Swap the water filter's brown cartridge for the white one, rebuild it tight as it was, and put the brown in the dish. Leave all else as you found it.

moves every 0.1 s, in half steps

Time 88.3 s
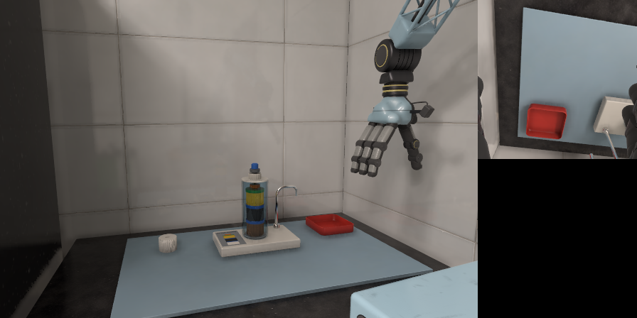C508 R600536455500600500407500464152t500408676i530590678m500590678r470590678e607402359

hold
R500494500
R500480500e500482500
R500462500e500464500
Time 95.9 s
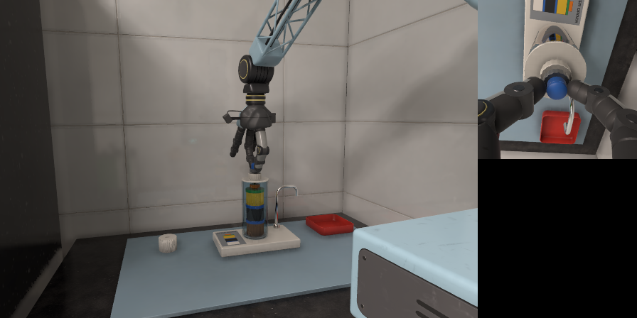C508 R512539490499600505466495594020t500476676i530623659m500520679r470623659e557415395

Rt500505500m500500499
Rt500505498m500490496
Rt500516493i500499501m500471486r500499501
Rt500527487i500495504m500456475r500495504
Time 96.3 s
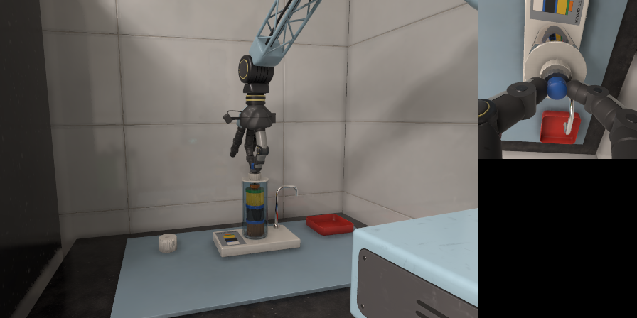C508 R512539490499600505466495594016t500479675i530622660m500518678r470622660e557415395

Rt500530485i500491507m500453471r500491507
Rt500530485i500491507r500491507
Ri500492506r500492506
Ri500492505r500492505
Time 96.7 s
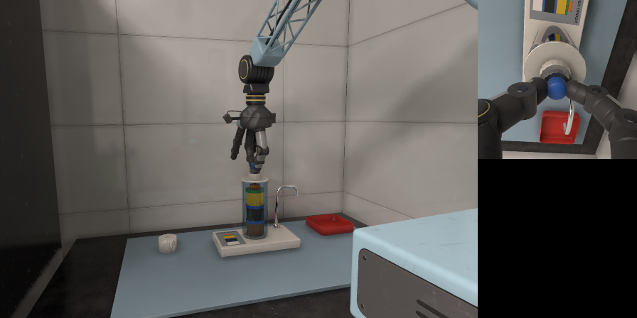C508 R512539490499600505466495594014t500479675i530612667m500517677r470612667e557415395

Ri500492505r500492505
R501498498
R501494498i500493504r500493504
R501492498
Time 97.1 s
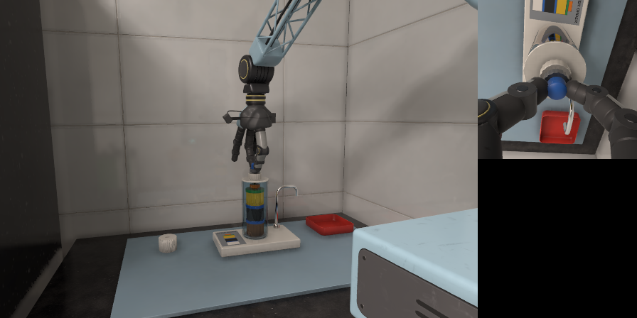C508 R512539490499600505466495594014t500479675i530603672m500517678r470603672e557415395

R501490498
R501488498i500496502r500496502
R501484498
R501482498
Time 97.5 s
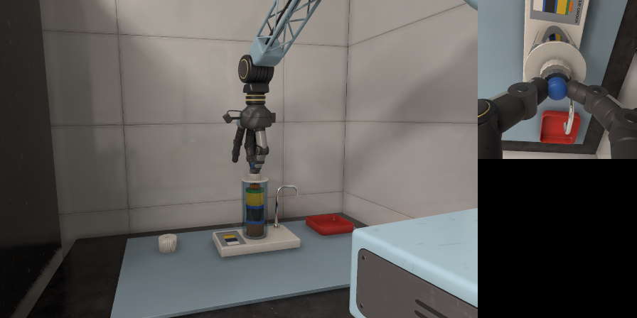C508 R512538490499600505466495594014t500480675i530599675m500517678r470599675e557415395

R501480498i500497501r500497501
R500490500
R499494502
R500490500i500498501r500498501
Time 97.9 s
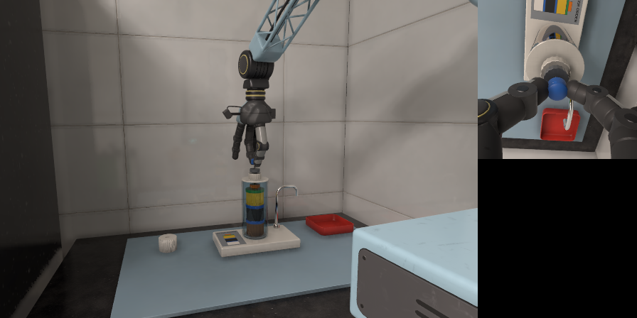C508 R512535490499600505466495594014t500480675i530596676m500517678r470596676e557414394

R500484500
R500482500
R500480500
R501482498
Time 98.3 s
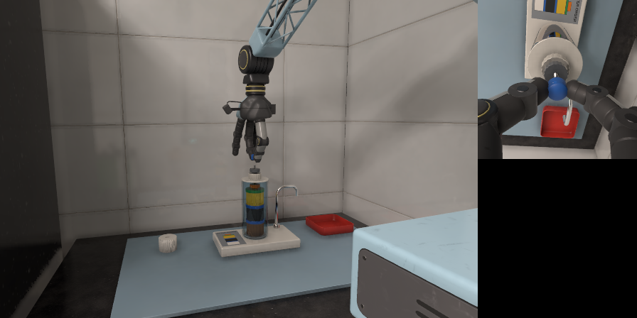C508 R512531490499600505466495594014t500480675i530595676m500517678r470595676e558412393

R500488500
hold
hold
hold
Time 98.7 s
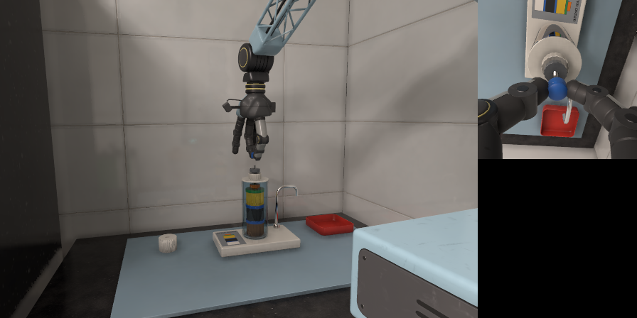C508 R512531490499600505466495594014t500480675i530595676m500517678r470595676e558412392

R518500494t500526487i500499500m500456475r500499500
R536502489499504502500t500521490i500498500m500463481r500498500
R560510479499514502500t500516493m500471486
R572522472500526500500t500513495m500476490
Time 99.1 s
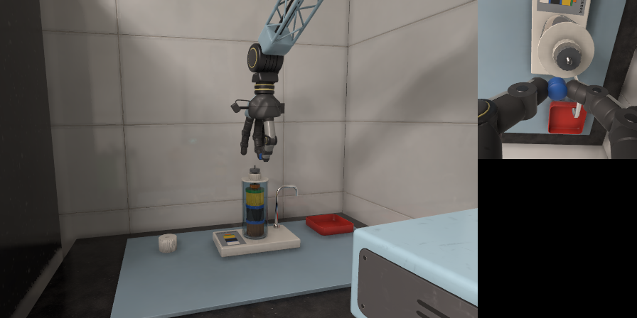C508 R520532487498600505472495596015t500480675i530593677m500517678r470593677e561409390

R566534468500540500500t500511496i500501500m500479491r500501500
R552540468500550500500t500509497m500481493
R537542470500554500500t500509497m500483493
R530544473501556498500t500508497m500484494
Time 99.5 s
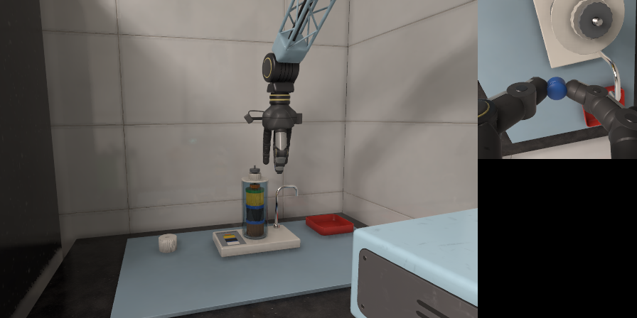C508 R529539482499600505501495600016t500479675i530594677m500518678r470594677e562406387

R526544474501556498500m500485494
R523546475500556500500t500507498m500486495
R521548477500554500500
R521550477500554500500i500501500m500487495
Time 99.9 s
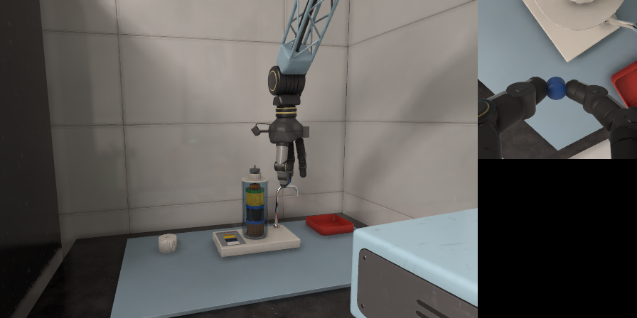C508 R534548477502600505539495592016t500478675i530594677m500517678r470594677e557407386

R515554475500554500500r500501500
R514554477500556500500
R514556479498556499500m500488496
R513556481500556500500e472522513
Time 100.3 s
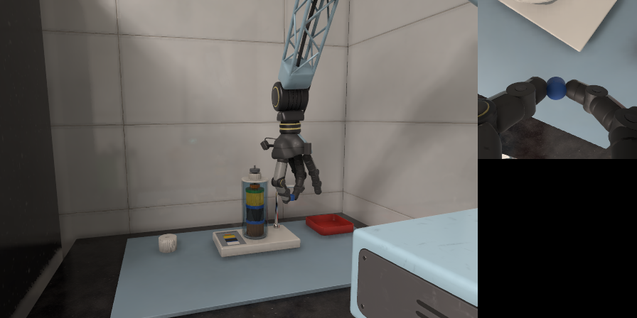C508 R537560472503600503575495566016t500478676i530595676m500518678r470595676e551410387

R511558480501554498500e472524513
R510558480501554498500e468526512
R507560481500554500500
R507564481500554500500
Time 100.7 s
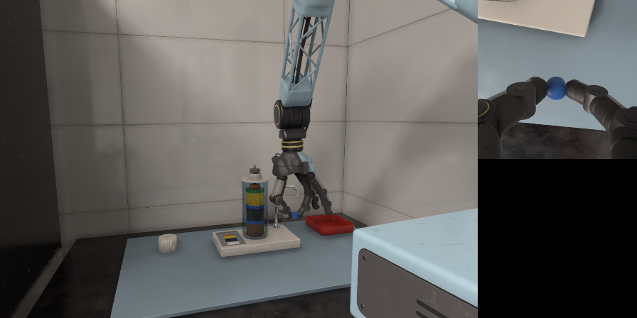C508 R539571468505600502592495538016t500478676i530595677m500518678r470595677e545415390

R505576483500554500500
R503590482500550500500
R502600486500536500500
R501596490500520500500
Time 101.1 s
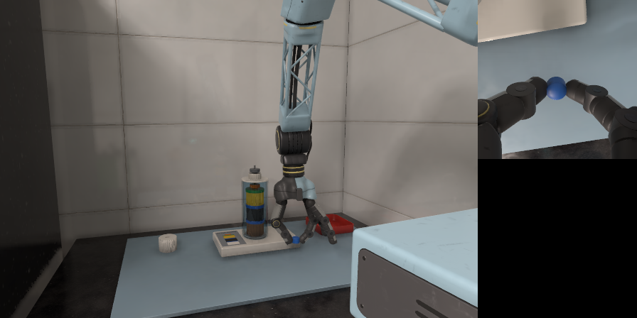C508 R540591465505600500600495504016t500478676i530595677m500518678r470595677e538426396

R500570494502510501500
R501542498
R500516500502500501500
hold
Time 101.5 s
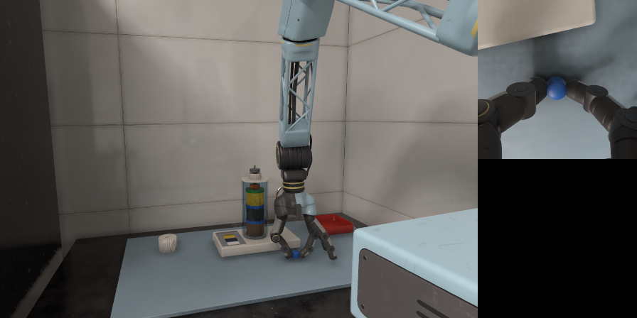C508 R540599464505600500600495501016t500478675i530595677m500518678r470595677e536433401

hold
R500500500500498500500t500505498m500491497
Rt500502499m500497499
R500500500500498500500t500499500m500501500
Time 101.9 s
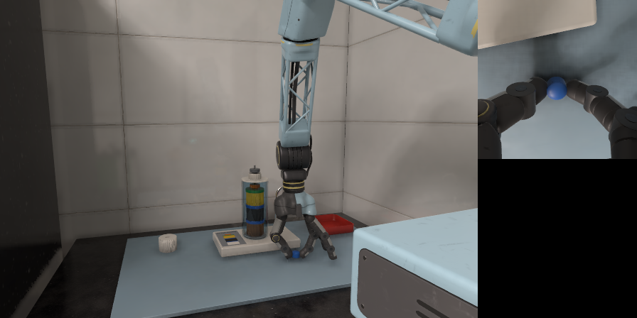C508 R540599464505600500600495502018t500478675i530595677m500519679r470595677e536432401

hold
Rt500499500
Rt500498500m500500499
Rt500496500m500502499
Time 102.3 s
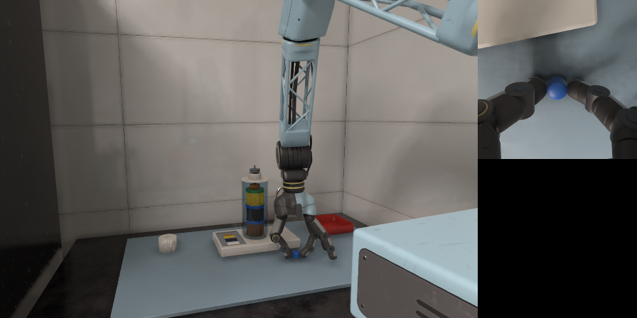C508 R540599464505600500600495502020t500476675i530595677m500520678r470595677e537432401

Rt500492500i500510495m500508499r500510495
Rt500487500i500517491m500512500r500517491
R500498500t500484500i500521487m500511500r500521487
R500486500t500485500i500519487r500519487
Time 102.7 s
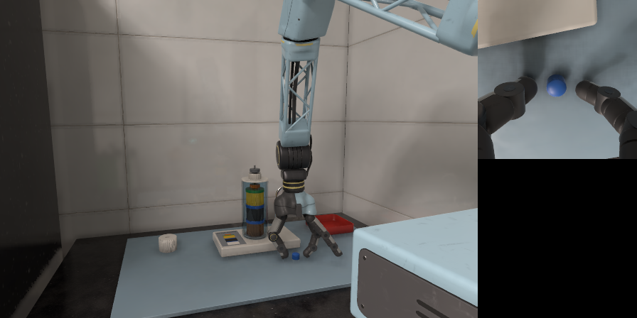C508 R540598464505600500600495502044t500464675i530613667m500531678r470613667e537432401

R500472500t500492500i500513490r500513490
R500462500t500501500i500508493r500508493
R502466499t500506500i500504496r500504496
R500478500i500502498r500502498
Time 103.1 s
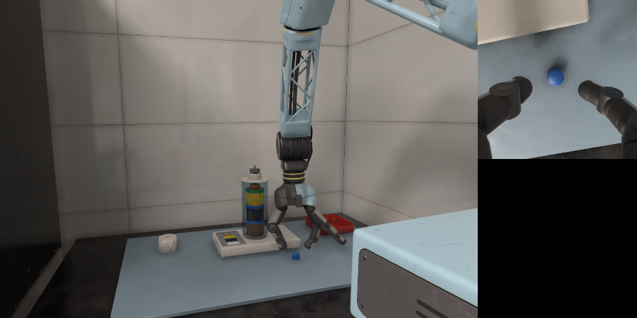C508 R540592464505600501600495502048t500462676i530620661m500533678r470620661e537428398

Ri500503497r500503497
Ri500503497r500503497
Ri500505496r500505496
hold
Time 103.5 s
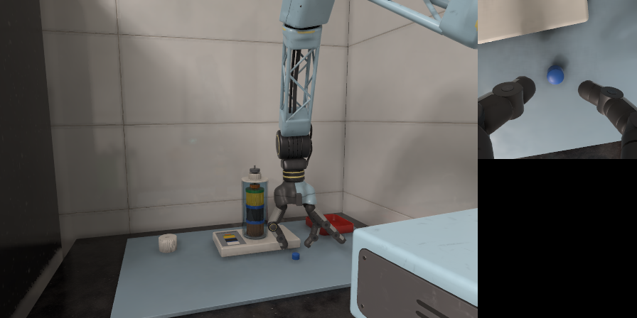C508 R540591464505600500600495502045t500464676i530620661m500533678r470620661e537427397

Rt500498501i500505496m500503501r500505496
Rt500484505m500517504
Rt500463506i500502498m500537505r500502498
Rt500450501m500549500
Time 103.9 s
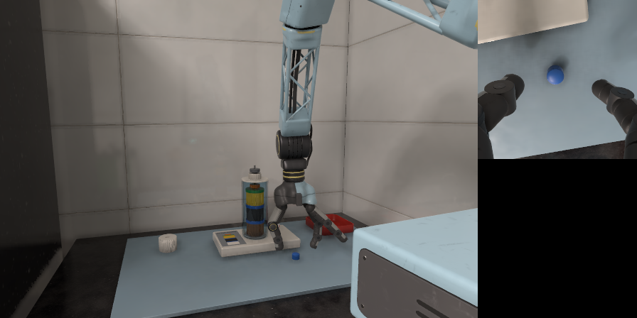C508 R540591464505600500600495502091t500443682i530624657m500558683r470624657e537427397

Rt500460497m500541496
hold
Rt500486495m500510497
hold
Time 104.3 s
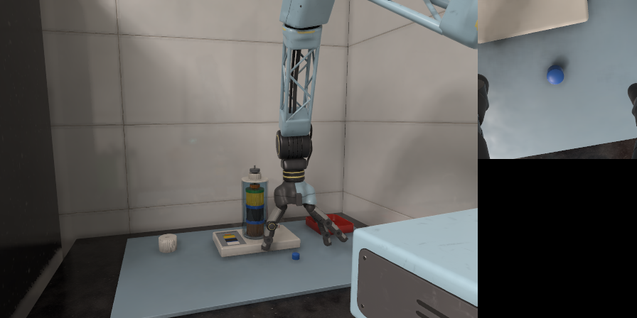C508 R540591464505600500600495502152t500413678i530625657m500589679r470625657e537427397

hold
R505484503t500501499m500497500
R509468505500504500500t500506500m500494500
R512454507500508500500t500509500m500491500
